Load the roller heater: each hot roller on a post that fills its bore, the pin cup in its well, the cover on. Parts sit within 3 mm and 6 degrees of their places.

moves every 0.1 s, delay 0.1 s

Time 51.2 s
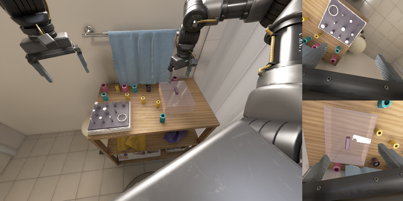C549 R536596372500600500412500452110e589513345 L425564335500600500412500453110e411493273

hold
R500499500 L500499500
R500495500e500496500 L500495500e500496500
R500490500e500491500 L500491500e500491500
R500485499e500485500 L500486499e499485500
R500482499e500481500 L500482499e499481500
R500477500e500477500 L500477500e500477500
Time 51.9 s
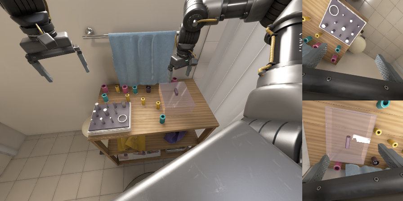C549 R536596372500600500412500452110e589512345 L425564335500600500412500453110e411492273

R500473500e500475500 L500473500e502475500
R500471500e500474499 L500471500e503474499
R500473499e500475499 L500472499e502475499
R500475500e500476500 L500475499e501476500
R500477500e500477500 L499477500e500477500
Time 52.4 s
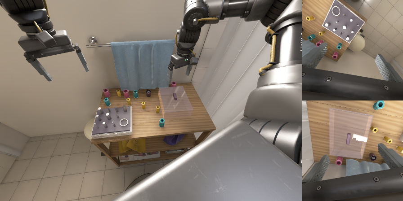C549 R536594372500600500412500452110e589511344 L425562335500600500412500453110e412491273

R500477500e500477500 L499477500e500477500
R500478500e500477500 L500478500e500478500
R500477500e500477500 L500477500e500478500
R500477499e500478500 L500478500e500478500
R500478499e500478500 L500478500e500478500
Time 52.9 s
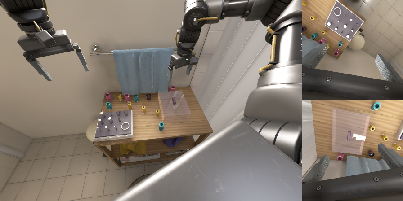C549 R536594372500600500412500452110e589511344 L425562335500600500412500453110e412491273

R500479500e500479501 L500479500e499478500
R500477500e500477500 L500477500e499477500
R500476500e500476500 L500476500e500476500
R500475500e500475500 L500475499e501476500
R500476500e500477500 L500476499e500476500
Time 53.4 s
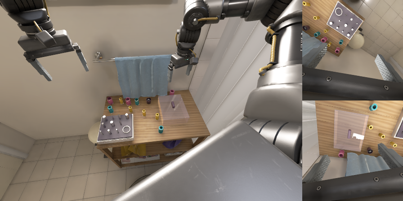C549 R536595372500600500412500452110e589511344 L425562335500600500412500453110e412491273

R500477500e500477500 L500477499e500477500
R499479499e500478500 L500478500e499478500
R499478500e500478500 L500478500e499478500
R500476500e500477500 L500477500e500477500
R500477500e500477500 L500477500e500477500
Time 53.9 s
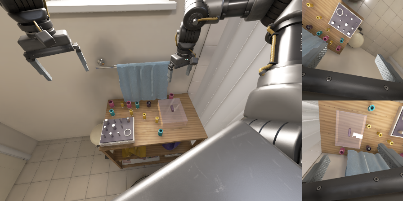C549 R536595372500600500412500452110e589511344 L425562335500600500412500453110e412491273

R500477499e500477500 L500477500e500477500
R500477499e500477500 L500477500e500477500
R500476500e500476500 L499476500e500476500
R500476500e500476500 L500476500e500476500
R500478500e500477501 L500478499e498477500
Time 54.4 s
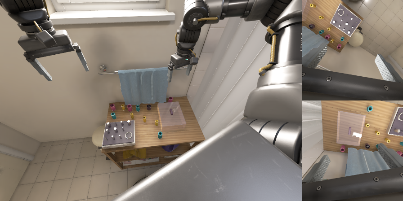C549 R536595372500600500412500452110e589511344 L425562335500600500412500453110e412491273

R500482500e500479501 L500482499e496479501
R500487500e500484501 L500487499e496484501
R500492500 L500492500e498491500
hold
hold
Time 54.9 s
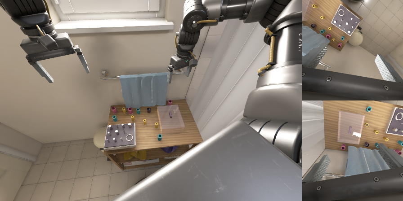C549 R536597372500600500412500452110e589513345 L425564335500600500412500453110e411493273

L500499500
hold
hold
B500500502
B502500511
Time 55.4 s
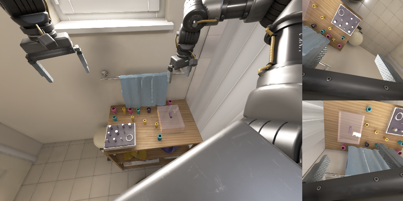C549 R536596372500600500412500452110e589513345 L425564335500600500412500453110e411493273

B506500526
R497500500 L497500500 B510500542
B513501555
R494500501 B514501564
L496501499 B515501568
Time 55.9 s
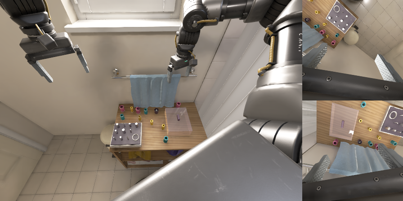C549 R535596372500600500412500452110e585513347 L424564335500600500412500453110e409493271

B516501569
B516501568
R501499499 B514501560
B511501549
B508500534
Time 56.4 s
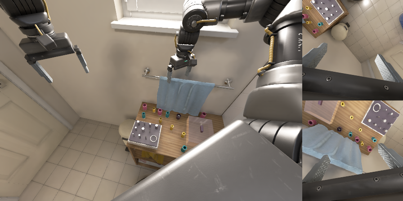C549 R536596372500600500412500452110e587513346 L424564335500600500412500453110e410493272

R503499499 L503499499 B504500519
R504499498 L504498499
R505499498 L505498499
hold
hold
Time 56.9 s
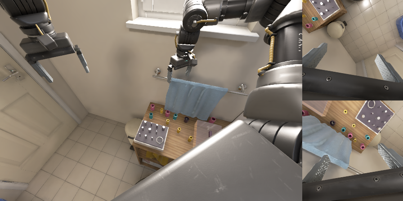C549 R536596372500600500412500452110e589513345 L425564335500600500412500453110e410493273

hold
hold
hold
hold
hold
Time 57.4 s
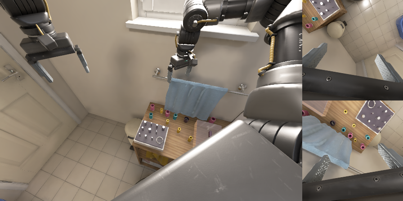C549 R536596372500600500412500452110e589513345 L425564335500600500412500453110e411493273

hold
hold
R499501500
R498504500
R498510499501499500500e500510505
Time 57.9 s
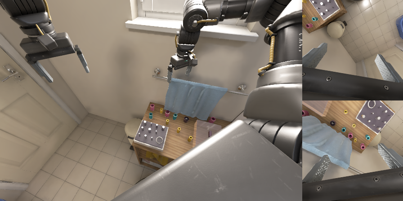C549 R536596372500600500412500452110e589513345 L425564335500600500412500453110e411493273

R496518499501499501500e501518508
R495526499501499501500e502525510
R494532499502499502500e502531511
R493537499503499502500e504537511
R494539498503499503500e505542510
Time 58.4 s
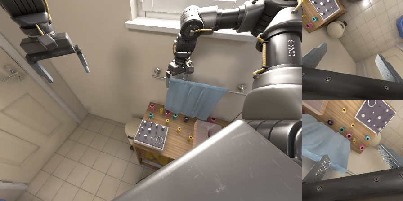C549 R533608372499600502413500451110e590526350 L425564335500600500412500453110e411493273

R497540496503500503500e509543507
R500539496504502503500e511542504
R501537495505503503500e512540501
R503534495505503503500e513539498
R505529496505503502500e512536497 Le500500500
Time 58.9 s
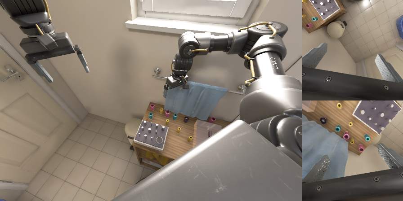C549 R532626370494599509412499453110e594545352 L425563335500600500412500453110e411493273

R506524497504503502500e511530496
R507519498504503501500e510522495
R506515498503503501500e509519495
R504508499
hold
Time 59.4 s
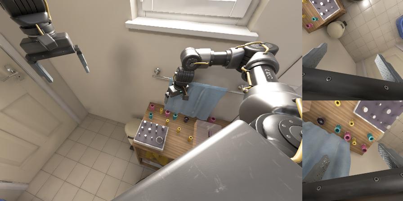C549 R535637369493599515410500457110e598557350 L425564335500600500412500453110e411493273

R500501500
hold
hold
hold
R499513500501500500460e498502501
R499528501503501501460e498508500
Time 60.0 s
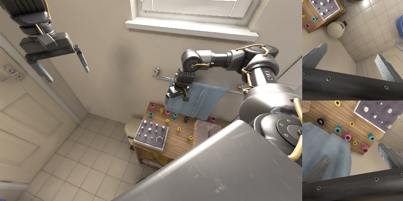C549 R536639369493598516410500457110e598557350 L425564335500600500412500453110e411493273

R498544501504501502460e498519499
R498554502504501502460e499531497
R498560502504502502460e498537496
R498560503505502502468e497536495
R498561502506502503500e496534494
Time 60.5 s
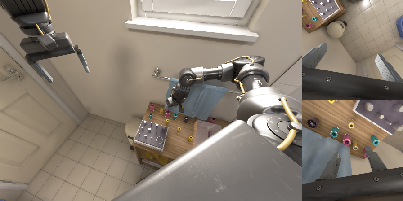C549 R534665370490597522408500460043e596571349 L425564335500600500412500453110e411493273

R498561501505501503500e495534493
R499561501505501503500e492534493
R499558502505501502500
R500548501505501502500
R500535501504501502500
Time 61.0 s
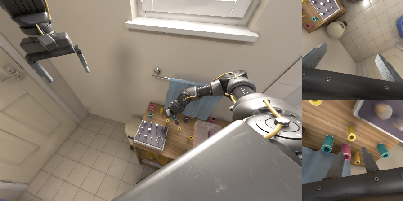C549 R534693371488595530408500462040e592587346 L425564335500600500412500453110e411493273

R500519500
hold
hold
hold
hold
R499506500
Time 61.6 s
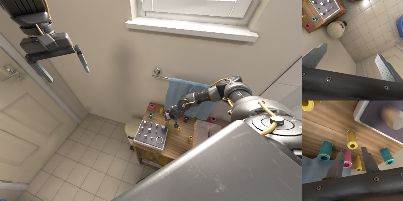C549 R534698371487594532407500462040e592590345 L425564335500600500412500453110e411493273

R498513499
R498519499
R498520499
R500517500
R500512500
